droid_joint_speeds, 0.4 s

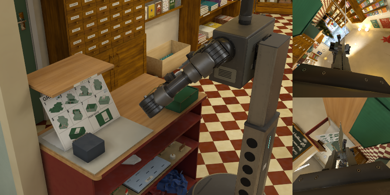R joints 56 51 -91 128 -8 -18 -6, 430 -62 208, 33 85 -41, -52 -20 -83, 28. L joints 40 37 -86 105 9 25 -13, 416 -13 206, 10 -98 17, 51 20 84, 0. Torso joints 823. Base. Camera -655 1751 1213, 52 -69 -50, -80 -60 0

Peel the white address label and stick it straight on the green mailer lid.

[-0.01, -0.06, 0.00, -0.04, 0.00, -0.02, 0.00, 1.00, 0.00, 0.00, 0.00, 0.00, 0.00, 0.01, 0.00, 1.00, 0.000, 0.000, 0.000, 0.000]
